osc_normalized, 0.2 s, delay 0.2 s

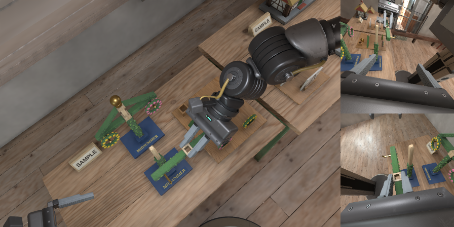R 437 -85 1013, -9 74 -66, 99 12 0, 21. L 400 183 1039, -17 -90 -40, -98 15 9, 110. Base. Camera 276 -25 1594, 42 -11 -90, -51 -85 -13

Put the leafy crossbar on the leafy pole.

[0.125, 0.155, 0.114, 0.006, -0.001, 0.011, 1.00, 0.000, 0.000, 0.000, 0.000, 0.000, 0.000, -1.00, 0.000, 0.000, 0.000]
